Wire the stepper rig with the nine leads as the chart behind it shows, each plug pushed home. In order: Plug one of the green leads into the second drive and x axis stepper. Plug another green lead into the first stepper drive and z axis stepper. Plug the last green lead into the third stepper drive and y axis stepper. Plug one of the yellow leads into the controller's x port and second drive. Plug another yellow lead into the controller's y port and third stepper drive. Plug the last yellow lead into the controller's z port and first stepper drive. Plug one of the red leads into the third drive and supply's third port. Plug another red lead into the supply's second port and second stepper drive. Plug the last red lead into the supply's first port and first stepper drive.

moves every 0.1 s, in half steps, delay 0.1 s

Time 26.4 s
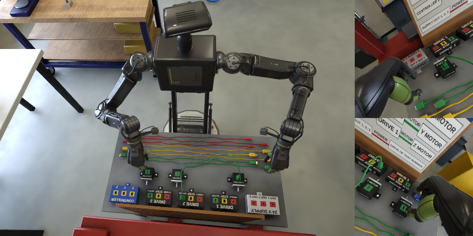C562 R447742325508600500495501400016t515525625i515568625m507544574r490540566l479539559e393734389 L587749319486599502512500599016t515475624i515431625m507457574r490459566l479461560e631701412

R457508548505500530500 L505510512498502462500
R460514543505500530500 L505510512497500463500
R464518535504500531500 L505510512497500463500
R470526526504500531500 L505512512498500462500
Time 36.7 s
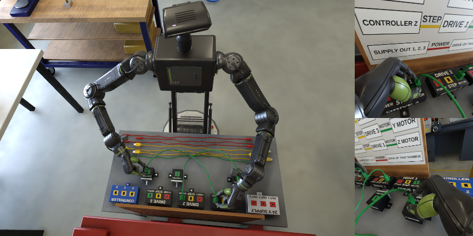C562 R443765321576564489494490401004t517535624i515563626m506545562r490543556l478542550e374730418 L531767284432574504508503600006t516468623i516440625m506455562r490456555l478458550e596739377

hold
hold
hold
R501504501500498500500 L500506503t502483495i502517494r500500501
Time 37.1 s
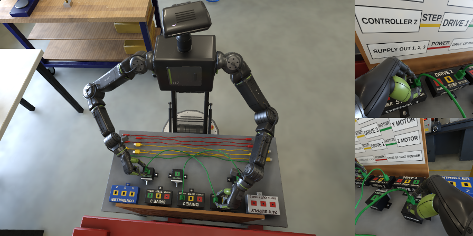C562 R443766320576564489494490401004t517535624i515563626m506545562r490543556l478542550e374729418 L531767284432574503508503600006t517468623i516440625m506455562r490456555l478458550e596740377

R501510501499496501500 L500512503t502479493i503520492
R503516503t500518494i504479492 L500516503500502500500t502476491i504523490
R503522503t499522492i504476490 L501522504t502473489i505527488
R501526501t499526490i504473488 L501528501t502470486i506530485
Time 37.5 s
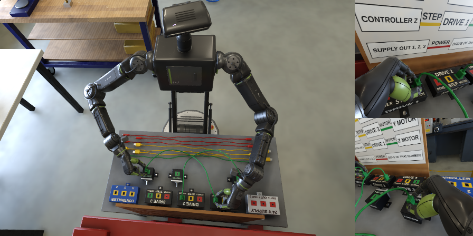C562 R443767320576564489495489401004t518535624i516563626m506545562r490543556l478542550e375730418 L531768284432573503509504600005t518468624i516440625m506455562r490456556l478458550e595740377

R501530501t500529487i506470486 L501534501t502467485i507533483
R501532504t499533485i506467484 L501534504t501468485
R501526504t500535482i505464480 L502534506
R502526506 L501534507i507534482
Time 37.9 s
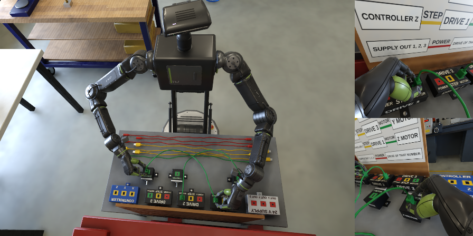C562 R442769320576564488495488401004t519535624i517562626m506545563r490543556l478542550e376732418 L531769284431573503509505599004t520466623i516439625m506455562r490456556l478458550e594741377

R505524506t501535482i506464481 L498528507
R507524505 L497526505
R507522502 L494524502
R506514500 L497516503
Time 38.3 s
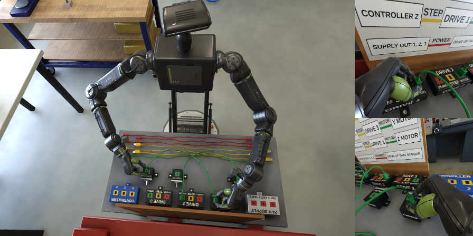C562 R442769321576564488495487401003t520536624i516563626m506545563r490543556l478542550e375732418 L531770284431573502509505599004t520466623i516439625m506455562r490456556l478458550e594741378

R504504502 L497508503
L499508501
R503506503 L500508503
R503506503
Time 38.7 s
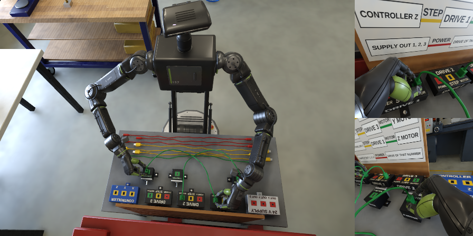C562 R443769320576564489495489401003t519536624i516562625m506545563r490543556l478542550e375731418 L531770284432573503509504599004t519466623i516440625m506455562r490456556l478458550e595741377

hold
Rt501527488i505472488 Lt500475489i505526488
R503502503t500510497i501490497 L500502503t500491497i502509497
R503498503t500499500i500501500 L500498503t500501500i500499500
Rt500497500i500503500 Lt500503500i500497500
Rt500495500i500504500 Lt500505500i499496500
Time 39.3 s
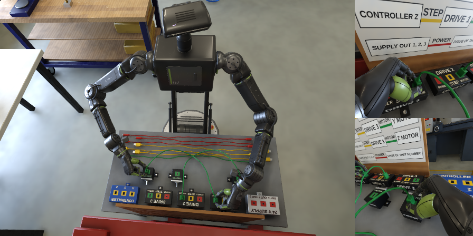C562 R443769320576565490496489401006t519534624i515564626m506545563r490543556l478542550e375731418 L531770284432573504509503600007t519468623i516438625m506455563r490456556l478458550e595741377

Rt498491500i500506500m500499505r500498503l500498503 Lt498506500i499494500m500502504r500502503l500502503
R497494503t497492500i500504500m500499504l501497504 L503492503t497505501m500503505r500501503l500501503
R483480505t497496500i500501500m500499507r500498507l500499504 L515478502t497503501i500498500m500501505r500501505l501502506
R466464506i500498500m500500504l500499503 L530462500t498501501m500500503r500501503l501501503
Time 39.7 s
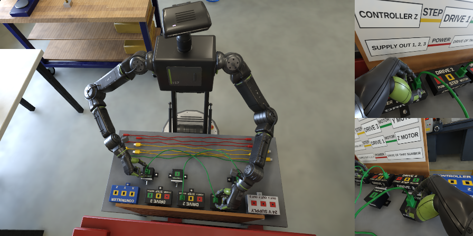C562 R442769321576565490496489401016t517526624i515570626m506544566r490541558l478540553e375731418 L531770285432574504509503600015t518474624i515432625m506457566r490458558l478460553e595741377

R458442513501500504500m500501504r500500503 L538442504500500497500m500500502r500503504
R458424519501500507500m500500502r500500502l500500502 L539426508499500493500m500500502r500502504l500500502
R460412522501500513500m500500502r500500502l501500502 L540412512499500490500t499500500m500500502r500500504
R464414526502500520500m500500502 L538410519499500487500m500500502r500500502
